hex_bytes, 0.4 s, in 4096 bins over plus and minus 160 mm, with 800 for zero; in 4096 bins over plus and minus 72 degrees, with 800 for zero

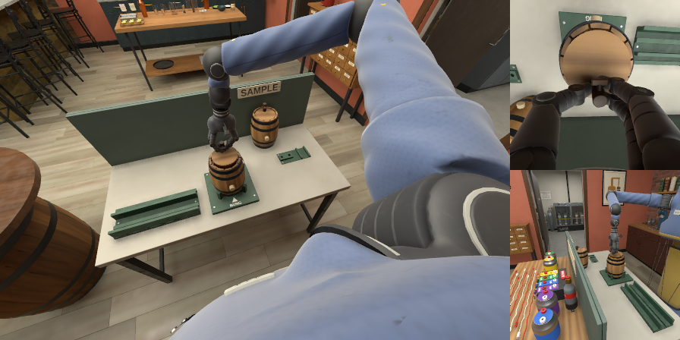R -143 607 612, -8 100 1, -95 -7 -30, 5, tips 0 -14 174, 15 11 176, -15 16 178. Base. Camera 889, 0 79 62, 100 0 0

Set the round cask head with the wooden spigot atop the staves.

80D7F7900800800800FFF800800800800800800800800800800800800
